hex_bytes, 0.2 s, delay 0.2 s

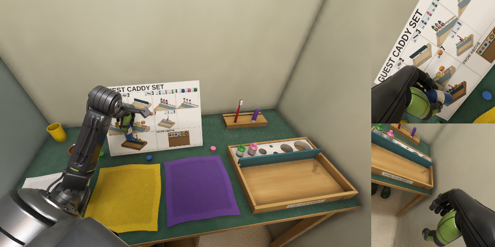R 512 414 43, 2 100 -2, 28 1 96, 42, tips 15 18 124, 21 75 125, 4 75 125, -12 76 122, -28 78 109. L -224 441 468, -21 98 2, -10 -1 -100, 25, tips 15 -26 124, 21 -65 126, 3 -66 126, -12 -60 122, -28 -61 109. Base. Head 30 42. Camera 610, 0 67 74, 100 0 0

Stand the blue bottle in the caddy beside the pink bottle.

8008008008008008008F5800800800800800800800800800800800800800800800A1E76A77D81080885CE42800800800800800800800800800800800800800800800800800800800800
